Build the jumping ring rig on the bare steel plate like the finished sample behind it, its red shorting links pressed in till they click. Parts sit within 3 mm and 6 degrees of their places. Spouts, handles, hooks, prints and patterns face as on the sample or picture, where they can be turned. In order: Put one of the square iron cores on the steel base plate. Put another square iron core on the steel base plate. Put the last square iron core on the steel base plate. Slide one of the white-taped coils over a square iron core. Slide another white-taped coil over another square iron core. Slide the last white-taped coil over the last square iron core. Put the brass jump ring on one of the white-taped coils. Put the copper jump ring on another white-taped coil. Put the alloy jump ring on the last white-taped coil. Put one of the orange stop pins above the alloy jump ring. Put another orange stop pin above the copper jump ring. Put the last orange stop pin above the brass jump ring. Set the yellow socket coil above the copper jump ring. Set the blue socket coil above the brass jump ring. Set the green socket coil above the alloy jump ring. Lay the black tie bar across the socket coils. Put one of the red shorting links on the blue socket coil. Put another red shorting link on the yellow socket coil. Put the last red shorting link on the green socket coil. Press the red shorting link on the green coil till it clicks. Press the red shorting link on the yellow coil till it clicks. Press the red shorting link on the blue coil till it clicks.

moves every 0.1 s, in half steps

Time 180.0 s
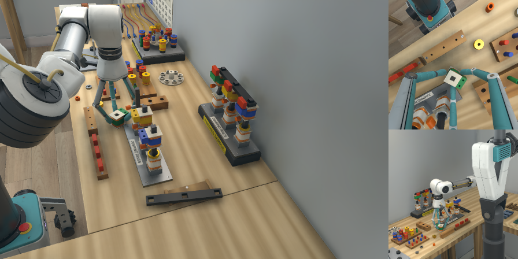C541 R449654432500600501563500578041t500473699i523514699m477513700e437578341

Rt500504500i496498500m505497500
Rt500504500i501500500m500500499
Rt500501500i499499500m502499499
Rt500504499i493496498m508496498
Rt500504499i491495498m509495498
Ri491496498
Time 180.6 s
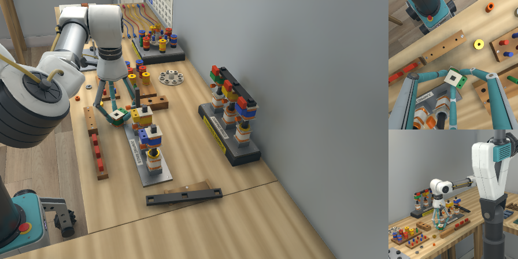C541 R449654432500600501563500578036t500477699i523512699m479511699e437578341

Rt500504499m508497498
Ri492497498
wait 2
R498484502500492500500
R498470502500484500500
R500456502500472500500
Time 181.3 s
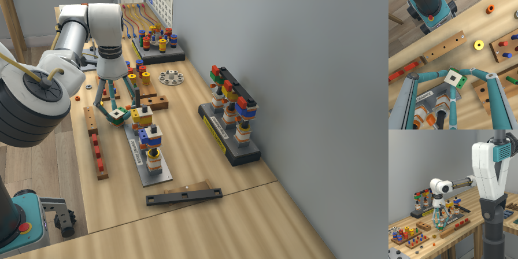C541 R449652432500600501560500580036t500477699i522512699m479511699e438577341

R498454500500462500500e526468494
R498456500500454500500e526466496
R496458500500452500500i491498498e524466496
R496460500498452500500
R496460500498452500500
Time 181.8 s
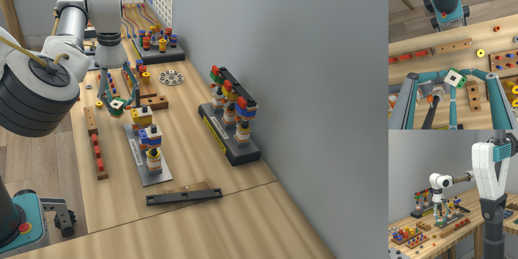C541 R449644432500600500532500595036t500477699i522513699m479511699e443571340

R498460502500452500500
R498460502500452500500
R498460502500454500500i492497498m509498498
R496460500500454500500
R498458500500454500500
